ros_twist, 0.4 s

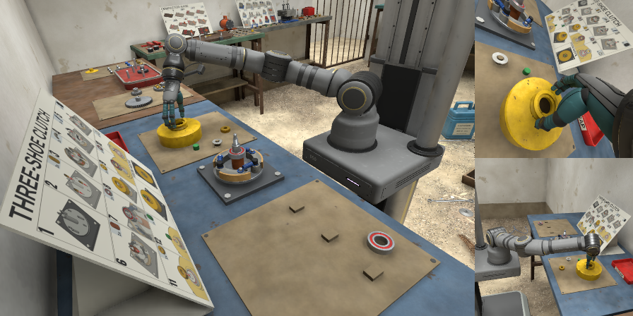R 521 -280 63, 0 0 -100, 71 71 0, 64, tips 13 1 105, 20 78 105, 6 78 106. Base. Camera 731 495 405, -39 -75 -54, -86 51 -8

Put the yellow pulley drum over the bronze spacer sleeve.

twist: {linear: {x: 0.002, y: 0.001, z: -0.014}, angular: {x: 0.00, y: 0.00, z: 0.00}}
gripper: {position: 0.065}
thumb: {thumb_x: 0.000, thumb_y: 0.000, thumb_z: 0.000}
index: {index_x: 0.000, index_y: 0.000, index_z: 0.000}
middle: {middle_x: 0.000, middle_y: 0.000, middle_z: 0.000}
cmd_vel: {linear: {x: 0.000, y: 0.000}, angular: {z: 0.000}}
